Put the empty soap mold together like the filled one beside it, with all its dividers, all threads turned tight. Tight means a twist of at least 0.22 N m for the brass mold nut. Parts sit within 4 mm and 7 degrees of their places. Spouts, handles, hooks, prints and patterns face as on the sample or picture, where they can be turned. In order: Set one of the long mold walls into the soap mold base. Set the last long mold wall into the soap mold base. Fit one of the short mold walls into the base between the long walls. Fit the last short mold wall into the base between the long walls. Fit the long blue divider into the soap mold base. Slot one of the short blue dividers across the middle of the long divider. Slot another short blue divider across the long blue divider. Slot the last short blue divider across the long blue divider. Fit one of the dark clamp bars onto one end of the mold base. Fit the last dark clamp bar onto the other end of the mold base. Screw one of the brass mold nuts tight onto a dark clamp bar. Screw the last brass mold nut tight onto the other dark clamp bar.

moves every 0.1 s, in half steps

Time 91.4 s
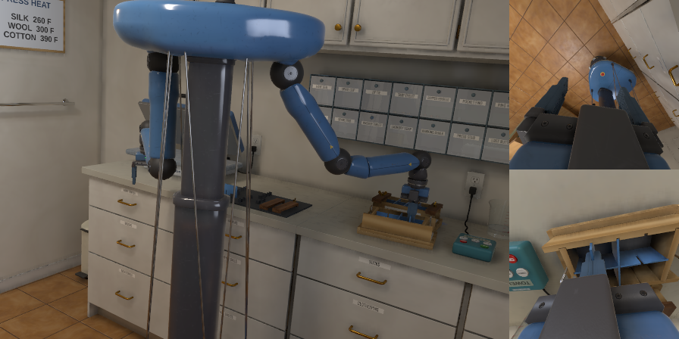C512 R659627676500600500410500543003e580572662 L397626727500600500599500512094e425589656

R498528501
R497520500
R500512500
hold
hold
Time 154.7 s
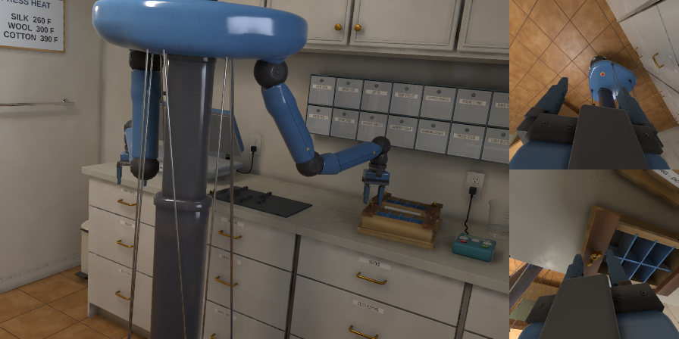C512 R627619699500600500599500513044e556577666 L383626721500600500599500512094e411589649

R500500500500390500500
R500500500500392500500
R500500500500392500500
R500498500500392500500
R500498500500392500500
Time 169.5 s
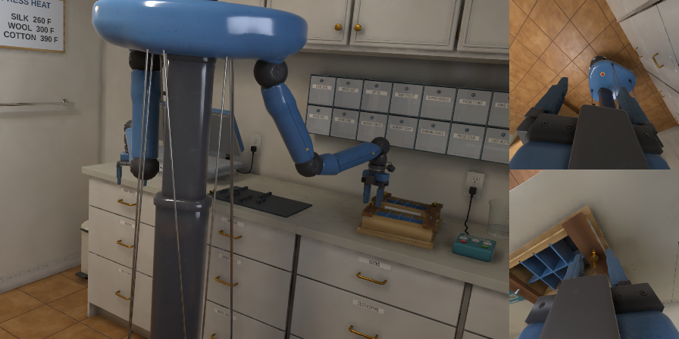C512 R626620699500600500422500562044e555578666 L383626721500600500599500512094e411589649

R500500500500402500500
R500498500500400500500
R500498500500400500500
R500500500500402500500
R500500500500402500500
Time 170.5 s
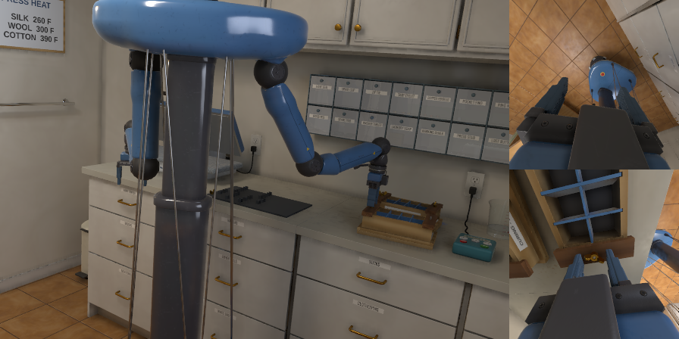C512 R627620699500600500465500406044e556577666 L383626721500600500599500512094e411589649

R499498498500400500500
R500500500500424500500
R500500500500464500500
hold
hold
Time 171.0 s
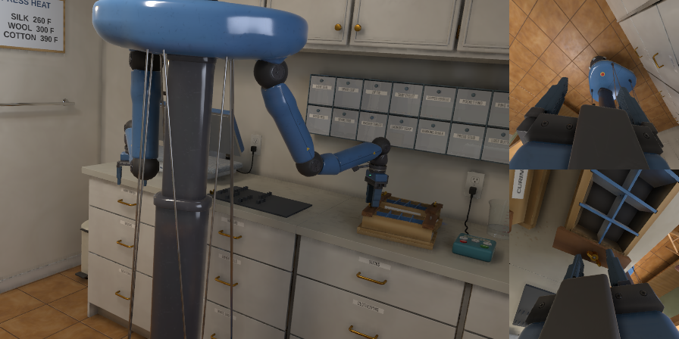C512 R627620699500600500519500402044e556577666 L383626721500600500599500512094e411589649

hold
R499500498500500500460
R500500500500500500460
R500500500500500500460
hold
R500500500500500500470
hold
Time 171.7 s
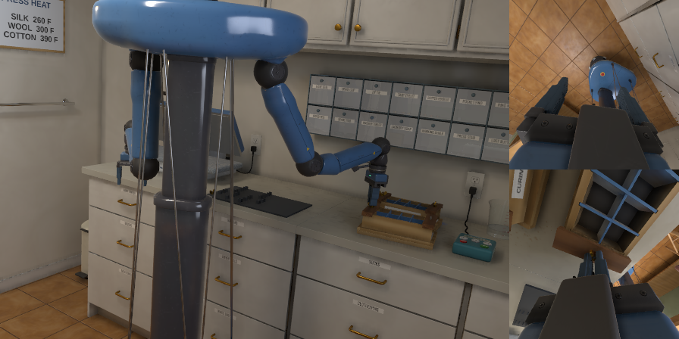C512 R627620699499600500519500402004e556577666 L383626721500600500599500512094e411589649

hold
hold
R500498500502524499500
R500498500500568500500
R500498500500596500500
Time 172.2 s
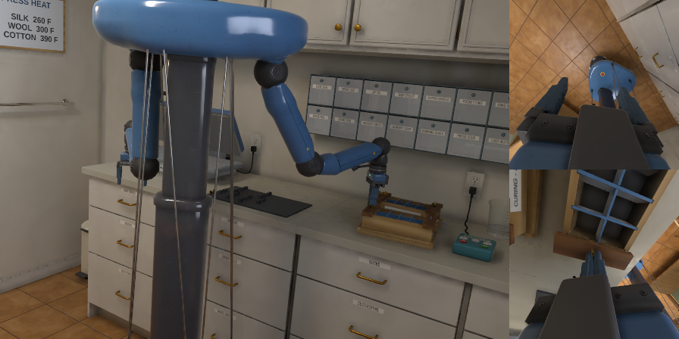C512 R627620699500600500495500400003e556577666 L383626721500600500599500512094e411589649

R500498500500604500500
R500498500500606500500
R499498498500604500500
R499498498500594500500
R499498498500574500500
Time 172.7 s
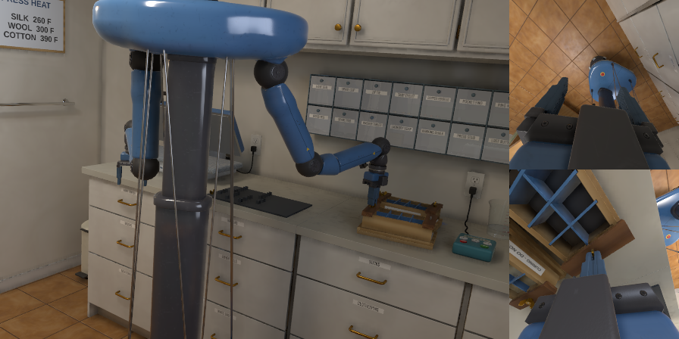C512 R627620699500600500420500440003e555577666 L383626721500600500599500512094e411589649

R500498500500548500500
R500498500500520500500
hold
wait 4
R499496498
hold
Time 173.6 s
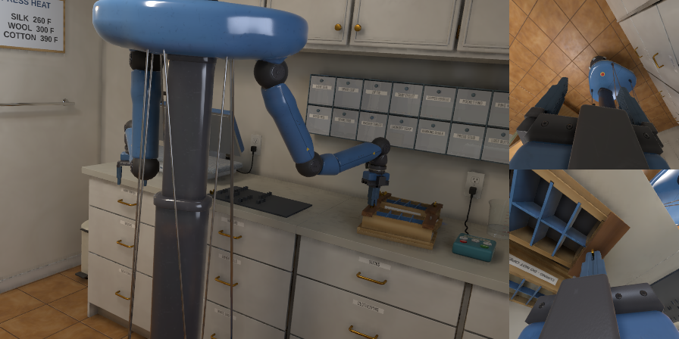C512 R627620699500600500406500466003e555577666 L383626721500600500599500512094e411589649

hold
R500496500500542500500
R500496500500584500500
R500496500500598500500
R500496500500594500500
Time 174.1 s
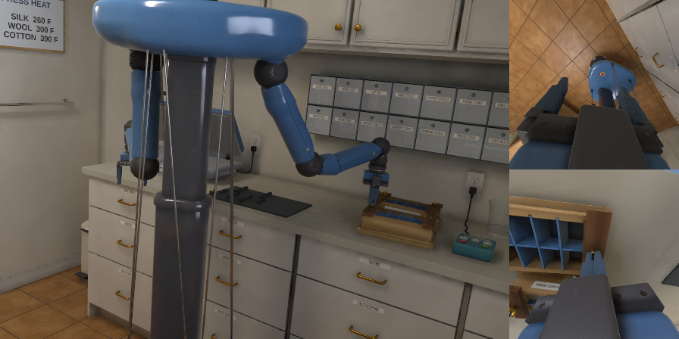C512 R627620699500600500401500516003e555577666 L383626721500600500599500512094e411589650

R500496500500580500500
R499496498500560500500
R499496498500532500500
R499496498500510500500
hold
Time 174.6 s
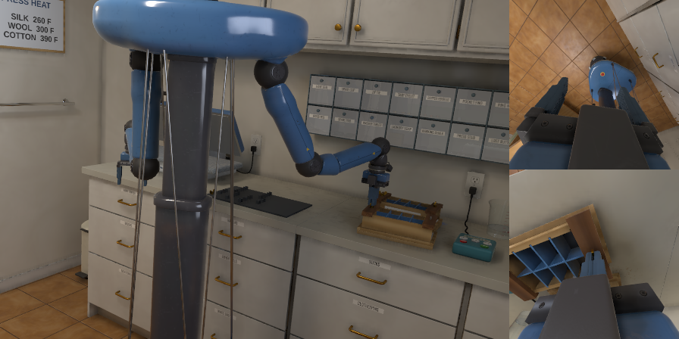C512 R627620699500600500418500558003e555578666 L383626721500600500599500512094e411589650

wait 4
R499494498
hold
hold
R499494498500532500500
R499494498500558500500
R499494498500542500500
hold
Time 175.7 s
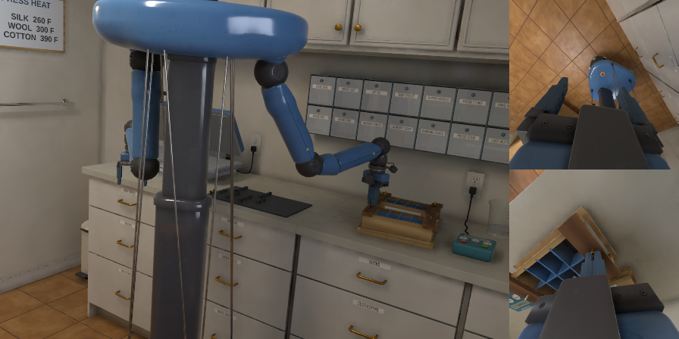C512 R627620699500600500438500578003e555578666 L383626721500600500599500512094e411589650

hold
R499496498500500500540
R499496498500500500540
R499494498500500500540
R499494498500500500540
R497498500500500500530
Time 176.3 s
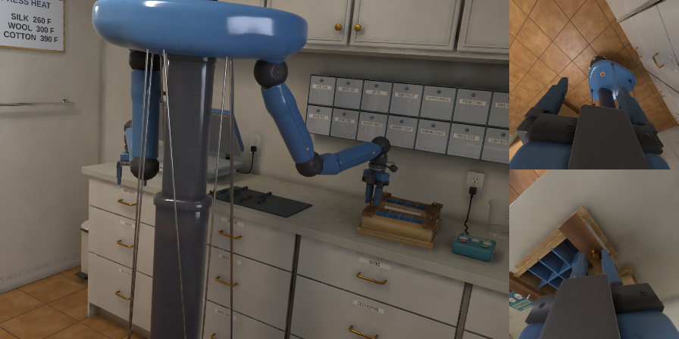C512 R627619699500600500438500578036e555577666 L383626721500600500599500512094e411589649

R497502500
hold
hold
R500500500498492501500
R500500500500456500500
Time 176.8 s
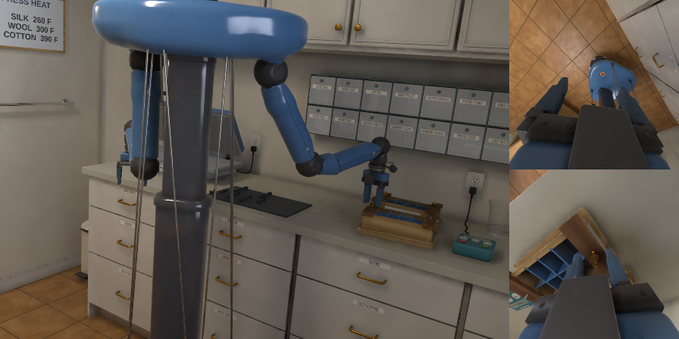C512 R626619699500600500432500574044e555577666 L383626721500600500599500512094e411589649

R500498500500418500500
R499498498500402500500
R500500500500398500500
R500500500500396500500
R500500500500396500500
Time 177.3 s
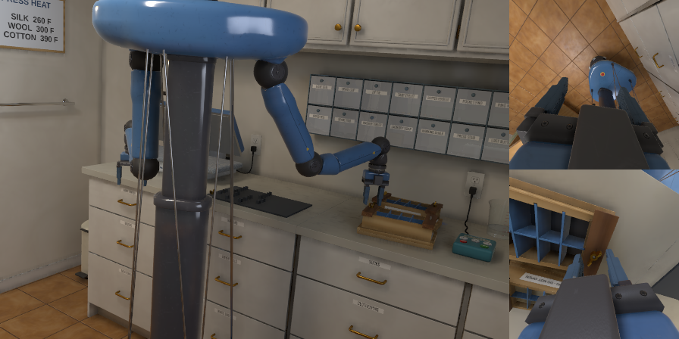C512 R626619699500600500401500488044e555577666 L383626721500600500599500512094e411589649

R500498500500398500500
R500500500500398500500
R500500500500398500500
R499500498500398500500
R500498500500396500500
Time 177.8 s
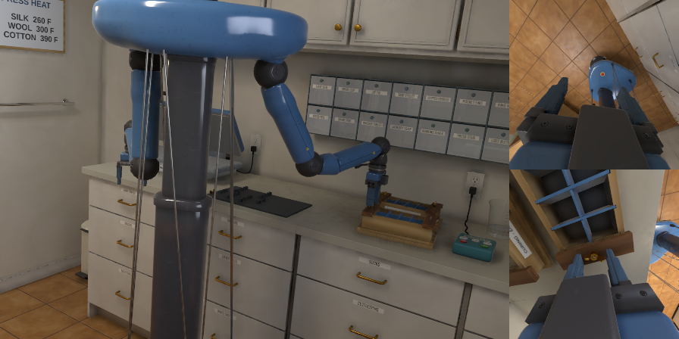C512 R626619699500600500454500411044e555577666 L383626721500600500599500512094e411589649

R500498500500396500500
R500500500500398500500
R500500500500398500500
R500500500500398500500
R500498500500404500500
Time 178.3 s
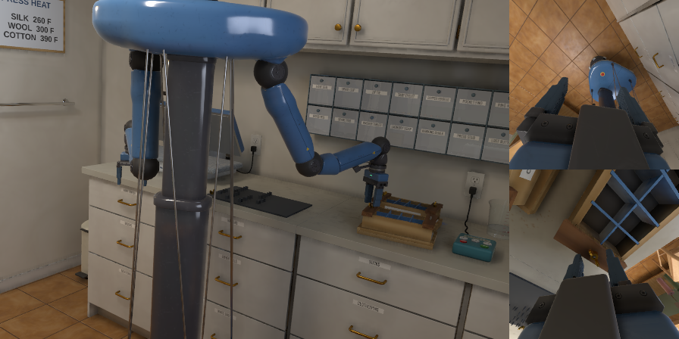C512 R626619699500600500548500412044e555577666 L383626721500600500599500512094e411589649

R499498498500440500500
R499500498500480500500
R500500500
hold
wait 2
R500502500
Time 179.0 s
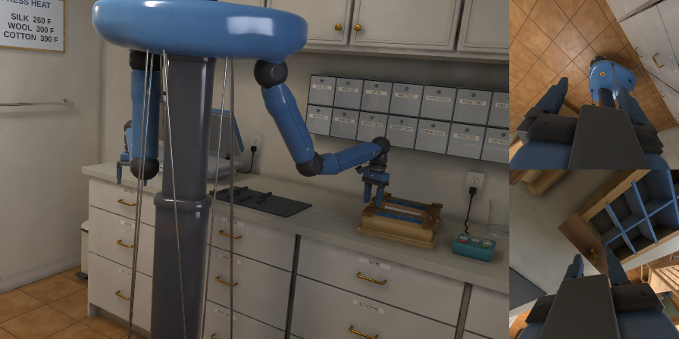C512 R627619699500600500562500422044e556577666 L383626721500600500599500512094e411589649

hold
R500502500
hold
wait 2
R500498500500500500460
R500498500500500500460
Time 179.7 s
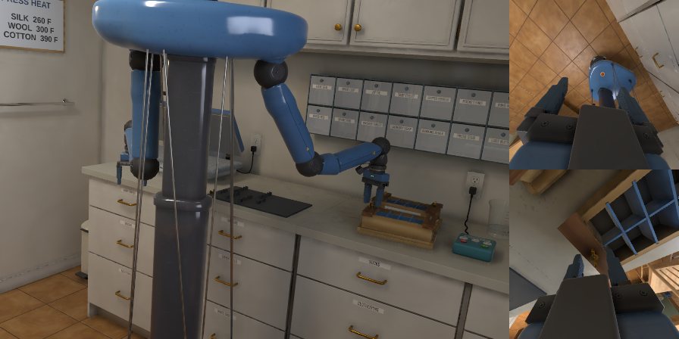C512 R627620699500600500562500422044e556577666 L383626721500600500599500512094e411589649

R500500500500500500460
hold
R500500500500500500464
hold
hold
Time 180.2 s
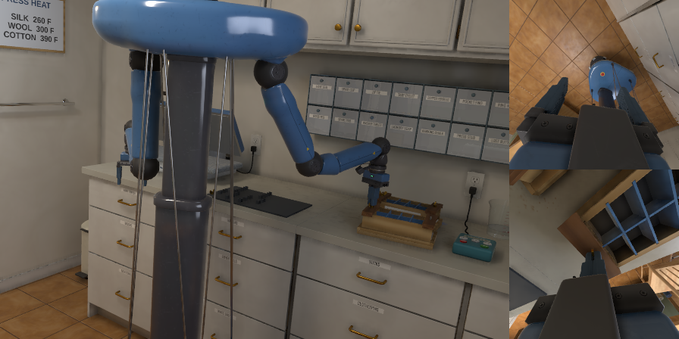C512 R627620699500600500562500422003e556577666 L383626721500600500599500512094e411589649

hold
R500498500500514500500
R500498500500538500500
R500498500500556500500
R500498500500562500500
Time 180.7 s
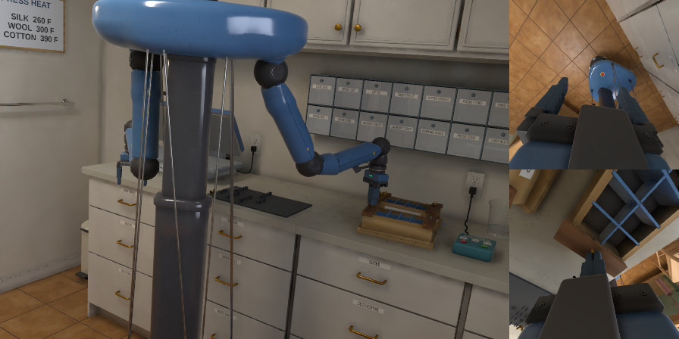C512 R627620699500600500535500406003e556577666 L383626721500600500599500512094e411589649

R500498500500560500500
R500498500500556500500
R500498500500542500500
R500498500500520500500
hold
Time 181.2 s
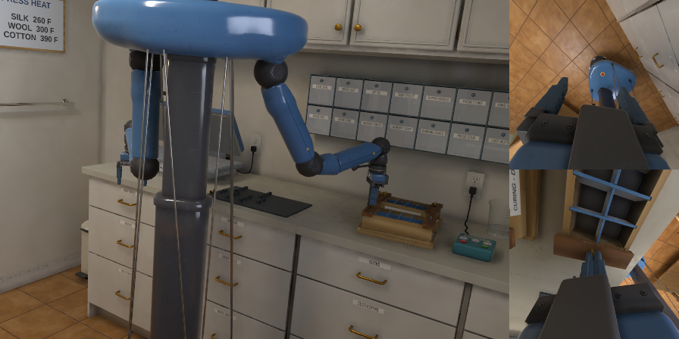C512 R627620699500600500500500400003e555577666 L383626721500600500599500512094e411589649

hold
R500498500500542500500
R500498500500584500500
R500498500500598500500
R500498500500596500500
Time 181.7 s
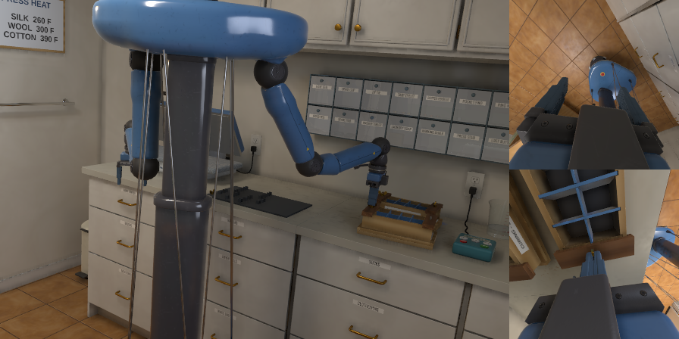C512 R627620699500600500445500417003e556577666 L383626721500600500599500512094e411589649

R500498500500582500500
R500498500500562500500
R500498500500536500500
hold
hold
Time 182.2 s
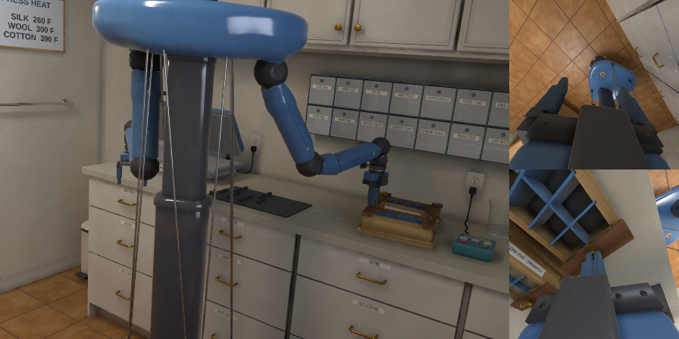C512 R627620699500600500419500442003e556577666 L383626721500600500599500512094e411589649

R500498500500504500513
hold
hold
hold
R497498500500500500500
R497488500502498499500
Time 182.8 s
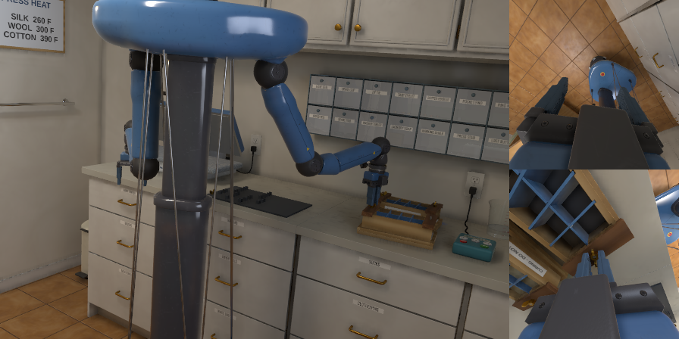C512 R627620699500600500418500443016e556577666 L383626721500600500599500512094e411589649

R494478502502494499500
R481478508500490497500
R464484518501486494500
R439490531503478493500
R418496540504472492500
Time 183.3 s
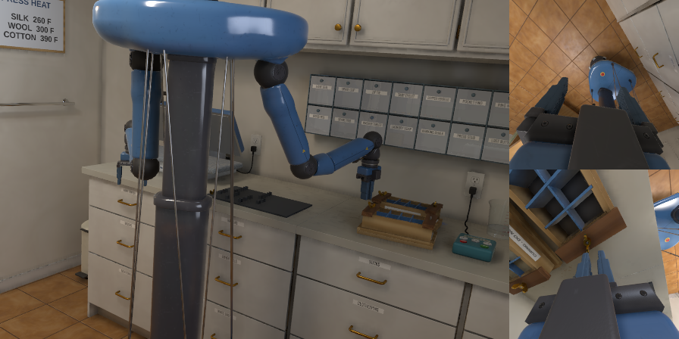C512 R618615703504600502426504433016e549581666 L383626721500600500599500512094e411589649

R409498544504470492500
R407498545504468495500
R406500546502468496500
R404502545502468499500
R404502545502468499500
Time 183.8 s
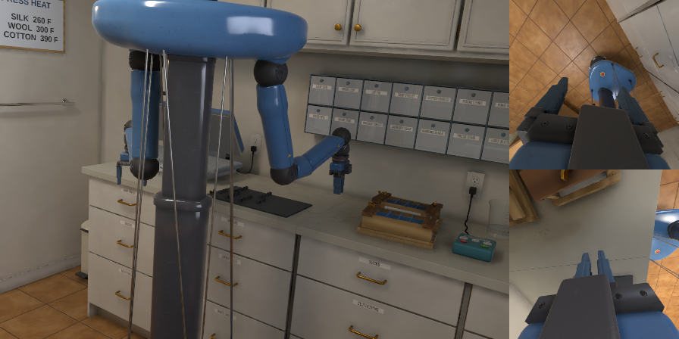C512 R592615715508599507449510414016e532587663 L383626721500600500599500512094e411589649

R404500548502468499500
R403500546502468499500
R403500546501468502500
R404500545501468502500
R404500545501468502500
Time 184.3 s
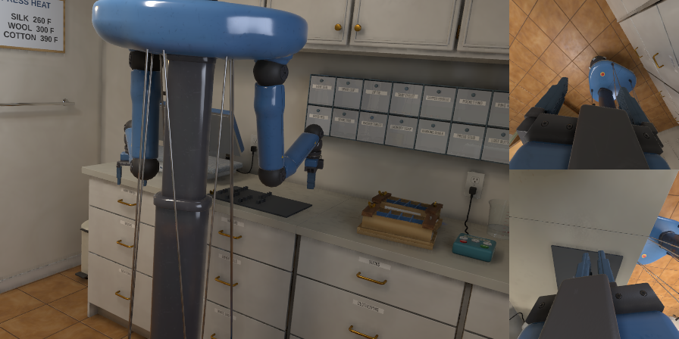C512 R566615728507599510478511403016e522589661 L383626721500600500599500512094e411589649

R403500546500468500500
R404500548500468500500
R404500548501468502500
R403498546500466503500
R403498546500466503500
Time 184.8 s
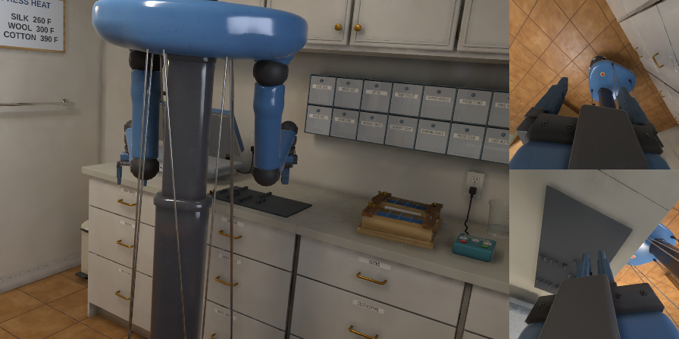C512 R539615740504599511509511401016e518589663 L383626721500600500599500512094e411589649

R404500548500468500500
R403502546500468500500
R403502546498468501500
R404502545496468501500
R404504545496468501500
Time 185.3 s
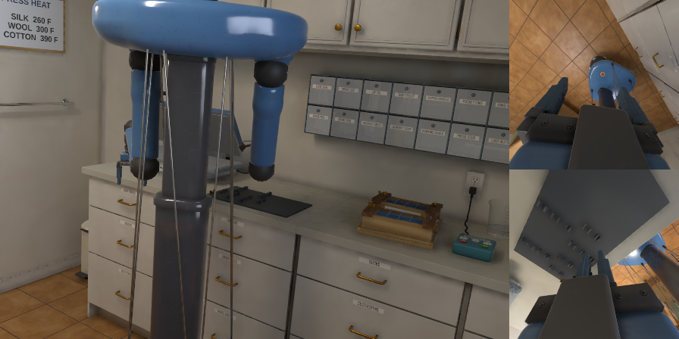C512 R512615753501600510539509408016e513586673 L383626721500600500599500512094e411589649

R404508545494468502500
R403510543493468500500
R403512543492468499500
R405516542492468499500
R408522542494468499500
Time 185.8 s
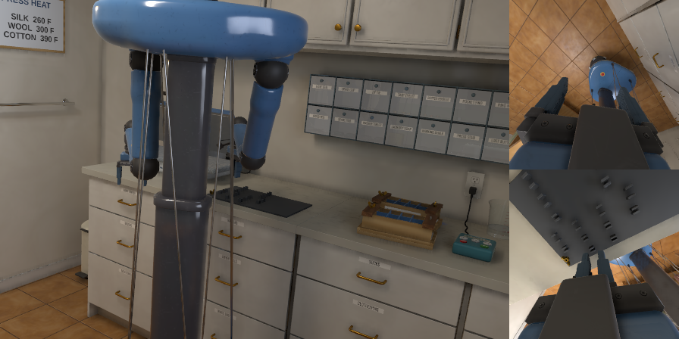C512 R485619765500600502565501424016e503579688 L383626721500600500599500512094e411589649

R409528541497468500500
R417538538498470501500
R428546536498470501500
R448550527501474502500
R470548516503482500500
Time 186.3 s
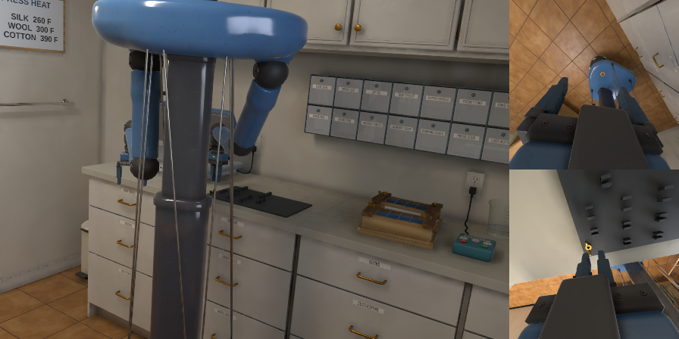C512 R464630775501600500584499446016e492570700 L383626721500600500599500512094e411589649

R486538508501488502500
R495526503501494502500
R501512502
hold
hold
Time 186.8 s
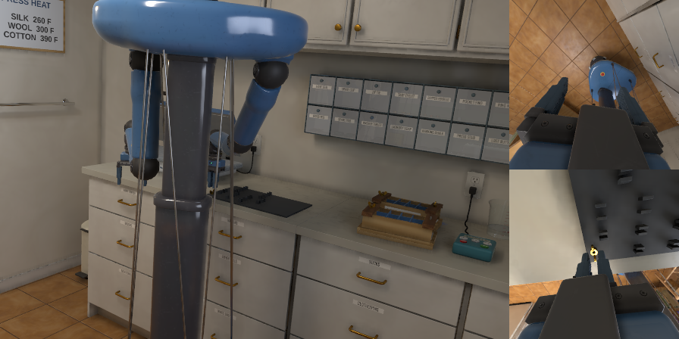C512 R462636776500600500587500451016e491568702 L383626721500600500599500512094e411589649

R500500500
R500502500
R500512500500498500500
R501522502
R501522502
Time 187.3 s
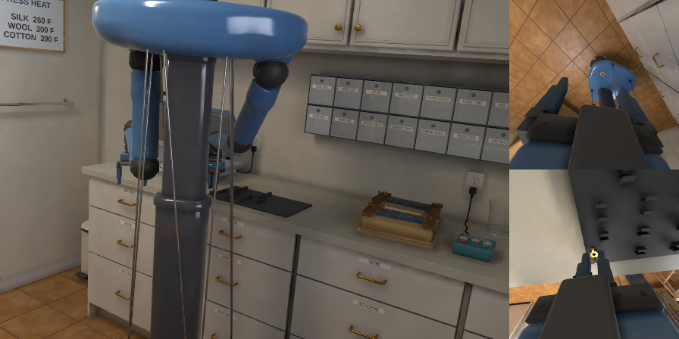C512 R462639776500600500587500451016e491567702 L383626721500600500599500512094e411589649

R500518500
hold
hold
R500500500
hold
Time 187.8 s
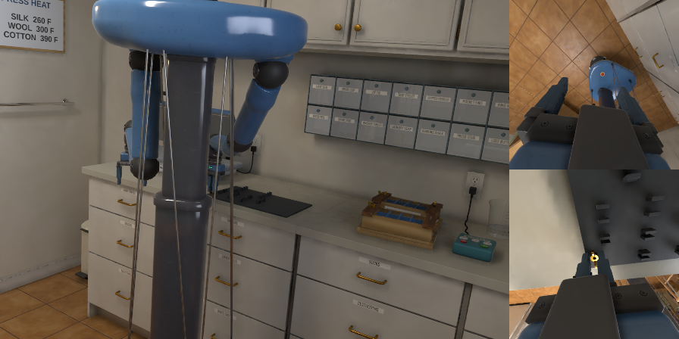C512 R462641776500600500587500451016e491567703 L383626721500600500599500512094e411589650

hold
R500498500500500500484
hold
hold
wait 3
R500498500
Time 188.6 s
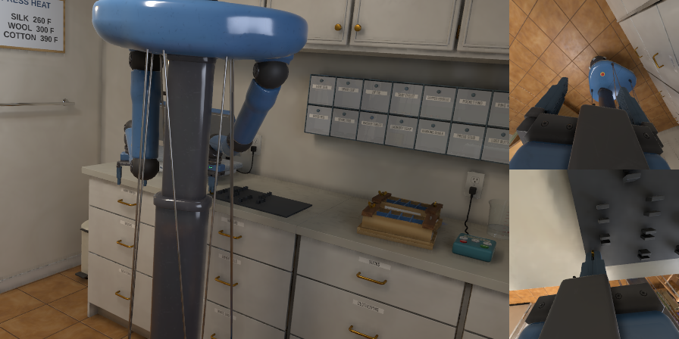C512 R462641776500600500587500451003e491567703 L383626721500600500599500512094e411589649

R502488499500498500500
R503472498500496500500
R511454495500490500500
R520440491500486500500
R538436481500482500500
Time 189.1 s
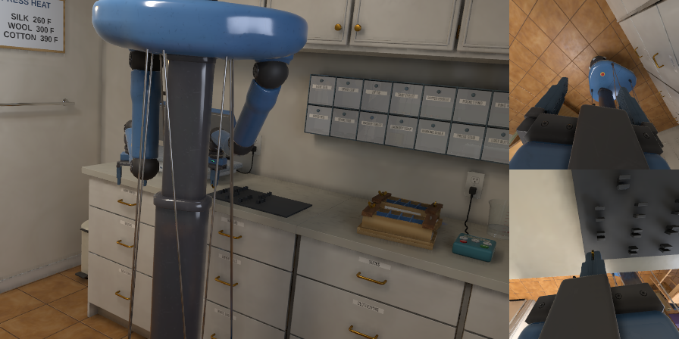C512 R464632775500600501591500458003e493570700 L383626721500600500599500512094e411589650

R557436473500478500500
R572442464503476500500
R585450460507474500500
R592462458509474499500
R596470455509474499500
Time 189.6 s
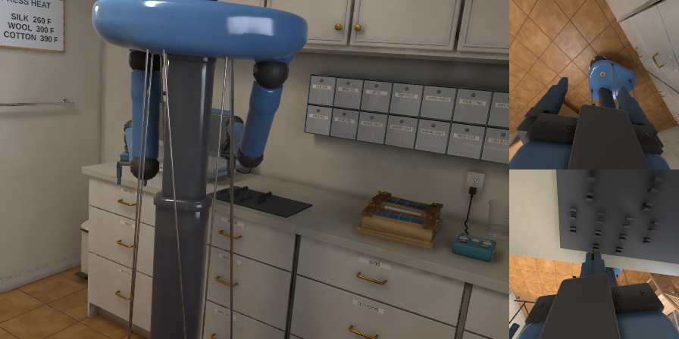C512 R484617766499600506598502479003e503580687 L383626721500600500599500512094e411589650

R598478456510474498500
R598484456509474496500
R598488456508474494500
R598490456507476493500
R602494453504476492500
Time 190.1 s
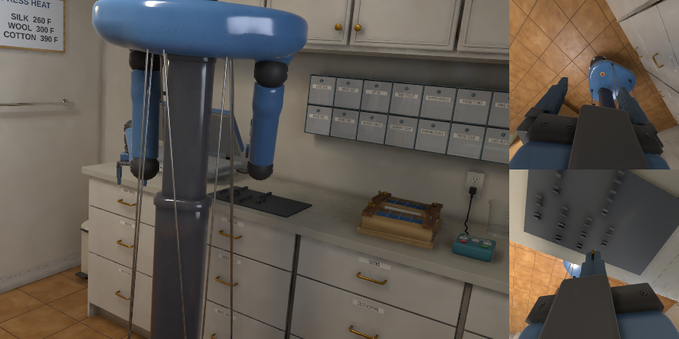C512 R511612753499599515600500504003e513587672 L383626721500600500599500512094e411589650

R602496453501474492500
R601498452500474490500
R601500452499474488500
R602500453498476490500
R602500453498476490500
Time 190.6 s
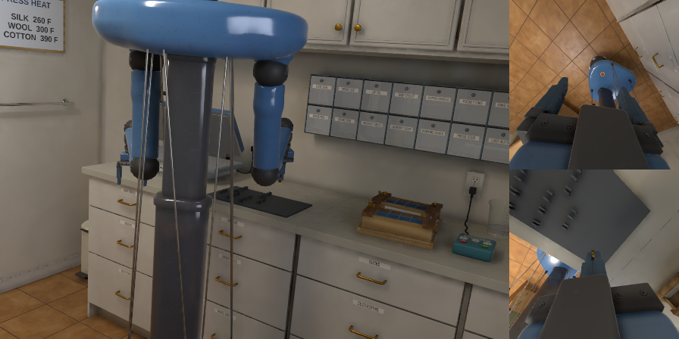C512 R539612740503599515596492528003e517589662 L383626721500600500599500512094e411589650

R602502453498476490500
R601502452496474491500
R601500452495474489500
R602500453495476489500
R603500452494476492500
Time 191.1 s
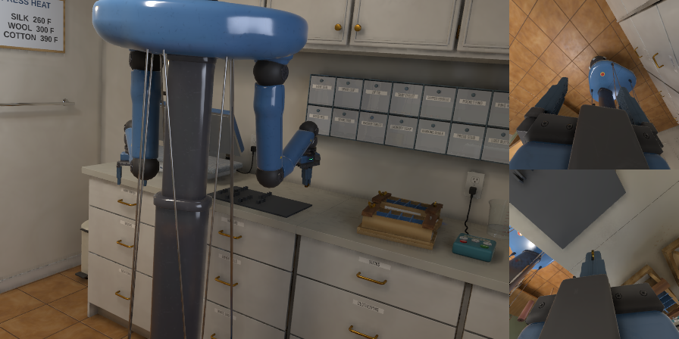C512 R566612727508599514585486550003e521589659 L383626721500600500599500512094e411589649

R603500452494474492500
R603500452493474493500
R601502452493476493500
R601500452491476494500
R602500451492474496500
